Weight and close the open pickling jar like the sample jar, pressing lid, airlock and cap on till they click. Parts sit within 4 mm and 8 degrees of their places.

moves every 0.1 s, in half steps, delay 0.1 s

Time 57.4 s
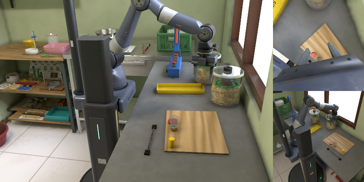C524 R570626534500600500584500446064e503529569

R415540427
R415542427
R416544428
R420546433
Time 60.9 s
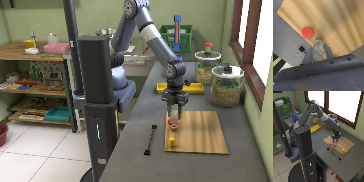C524 R537651505501600500583499445039e497534552

R549420543
R564422556
R573428565501500502500
R576434568
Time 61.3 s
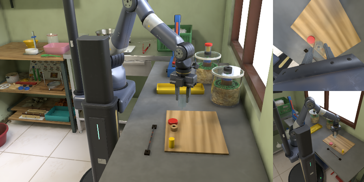C524 R549636514500600500584500445039e496529560

R579440568
R581444571
R582450573
R586452575500498500500
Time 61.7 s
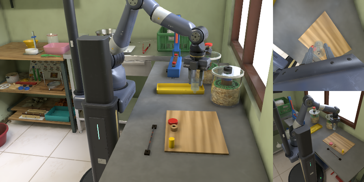C524 R569621531500600500583500445039e502528570

R586456575
R586460575
R586466575
R587470576
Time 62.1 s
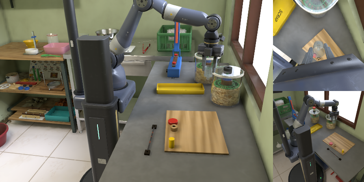C524 R586613545500600500584500446039e508531574

R587474576
R587478576
R580486570
R566492555
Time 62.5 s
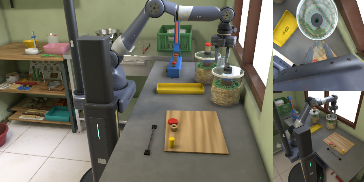C524 R607608564499600500584500445039e525543581

R548494541
R529496528
R513498513
hold
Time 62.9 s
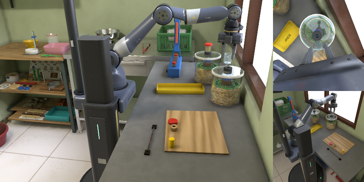C524 R615607570500600500584500445039e531550583

hold
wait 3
R496498498
hold
hold
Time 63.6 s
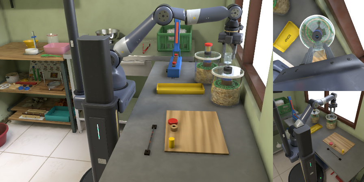C524 R615608570500600500584500445039e531550583

hold
R505500513
R513502526
R515508529
